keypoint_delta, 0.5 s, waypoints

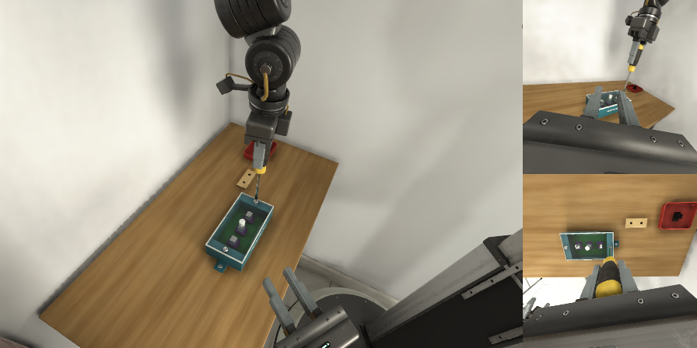R 35 386 406, -1 100 0, 23 0 97, 29. L 70 431 168, -48 0 88, 88 0 48, 28. Camera 1326, 7 73 68, 100 -10 0

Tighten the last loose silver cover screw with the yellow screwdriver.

R502500497528500535473500463 L500500500
